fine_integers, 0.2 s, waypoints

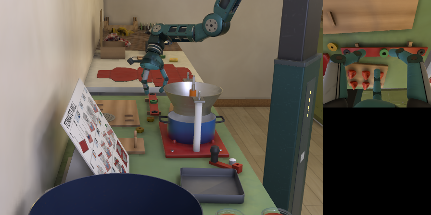R 469 71 851, 0 0 -100, 8 -100 0, 64, tips 0 -40 152, 35 20 152, -35 20 153. Base. Camera -557 1666 1356, 50 -82 -30, -85 -53 2
46853,7063,85085,31365,1264,48,6378,0,-3963,15244,3528,2037,15247,-3482,2010,15257,0,0,0

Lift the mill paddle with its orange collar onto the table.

43916,10577,88478,31338,1811,49,6374,0,-3962,15249,3511,1996,15241,-3529,2049,15263,-1,0,-3
